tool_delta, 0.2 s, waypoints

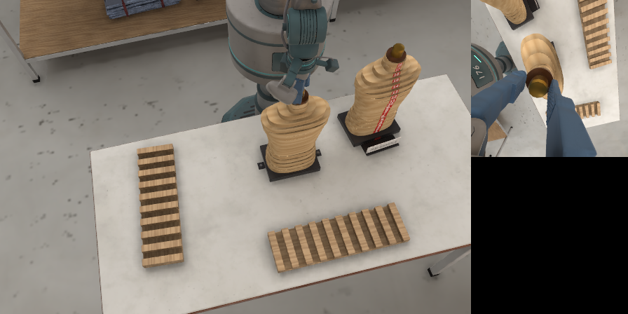R 113 913 667, -1 100 1, -39 1 -92, 42. Base. Camera 1283, -4 88 48, 100 5 0

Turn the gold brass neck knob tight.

R510497500500500441500 B500500500
